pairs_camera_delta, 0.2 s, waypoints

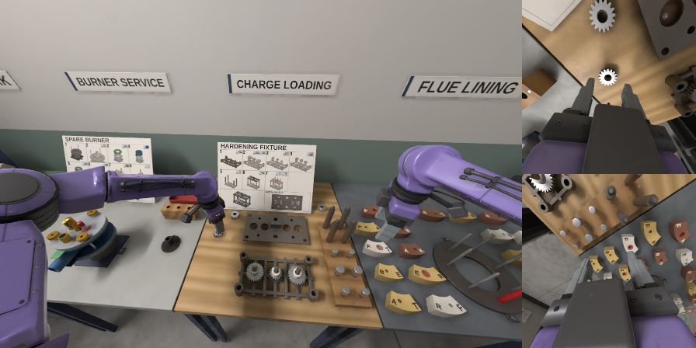R 336 144 481, 0 78 63, 45 -56 69, 66. L -171 194 662, 1 78 63, 66 46 -59, 52. Base. Camera 1482, 0 -78 -63

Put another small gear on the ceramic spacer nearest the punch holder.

R: position x=+0 y=+0 z=+0 rotation rx=+0.2 ry=-0.7 rz=+0.4 | L: position x=-1 y=+2 z=+3 rotation rx=+0.0 ry=-0.3 rz=+0.4 | base forward=+0 left=+0 turn_left=+0.1
